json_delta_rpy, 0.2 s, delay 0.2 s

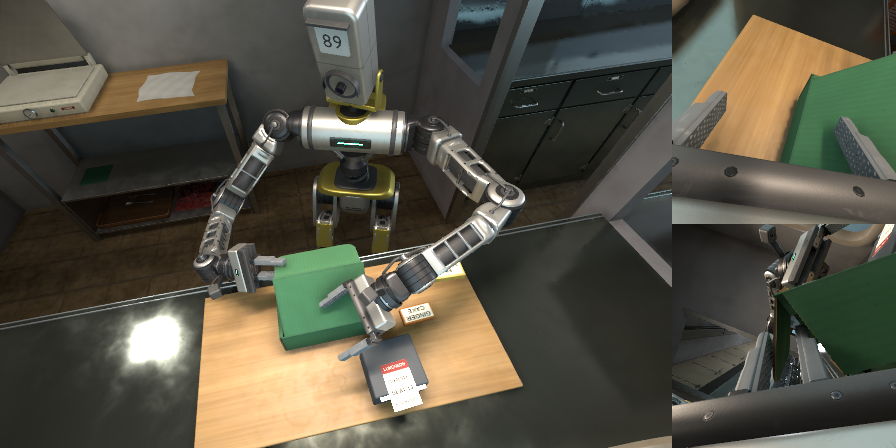R 496 -110 1100, 3 97 24, 51 19 -84, 24. L 606 32 1071, 40 -72 -57, -87 -49 0, 110. Base. Camera 848 100 1731, -62 -13 -78, -16 99 -4

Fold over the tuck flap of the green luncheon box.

{"right": {"position": {"x": -6.6, "y": -24.8, "z": 4.6}, "rotation": {"roll": -0.2, "pitch": -0.2, "yaw": 0.5}, "grip": 0.28}, "left": {"position": {"x": 0.0, "y": 0.2, "z": -3.1}}}
